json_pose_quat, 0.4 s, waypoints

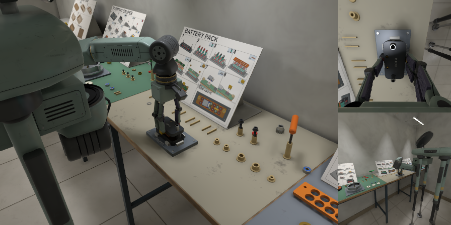R 513 47 76, 0 0 -100, -100 1 0, 58. Base. Camera 87 -585 572, 48 71 -52, 81 -59 -5
{"arm": {"position": [0.513, 0.047, 0.076], "rotation": [0.002, 0.702, -0.712, 0.000], "gripper": 0.058}, "base": [0.000, 0.000, 0.000]}

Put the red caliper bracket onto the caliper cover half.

{"arm": {"position": [0.513, 0.047, 0.082], "gripper": 0.060}}
